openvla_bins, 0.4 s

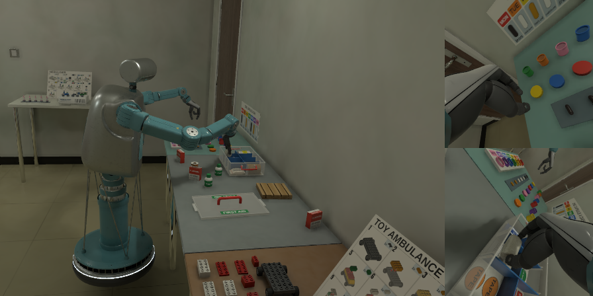R 35 15 2013, 14 93 34, -20 -31 93, 26, tips 15 18 124, 15 74 125, 6 43 73. L -209 -227 2642, -6 95 30, -91 7 -41, 12, tips 15 -28 124, 15 -66 126, 6 -43 74. Base. Camera 1482, 7 -95 -30

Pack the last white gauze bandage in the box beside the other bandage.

127 138 131 128 128 128 63 128 128 128 128 128 128 128 128 128 128 128 128 128 128 128 32 128 128 128 128 128 128 128 128 128 128 128 128
